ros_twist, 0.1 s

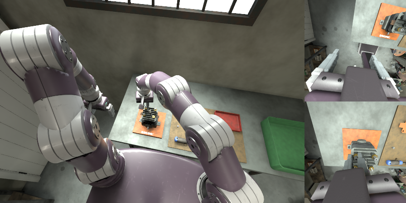R 448 151 978, 0 0 -100, 24 -97 0, 17. L 298 332 1089, 0 0 -100, 0 -100 0, 94. Base. Camera 11 17 1722, 54 11 -84, 21 -98 0

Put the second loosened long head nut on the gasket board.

right_twist: {linear: {x: -0.008, y: 0.000, z: 0.000}, angular: {x: 0.06, y: 0.05, z: -2.14}}
right_gripper: {position: 0.017}
left_twist: {linear: {x: 0.000, y: 0.000, z: 0.000}, angular: {x: 0.00, y: 0.00, z: 0.00}}
left_gripper: {position: 0.094}
cmd_vel: {linear: {x: 0.000, y: 0.000}, angular: {z: 0.00}}
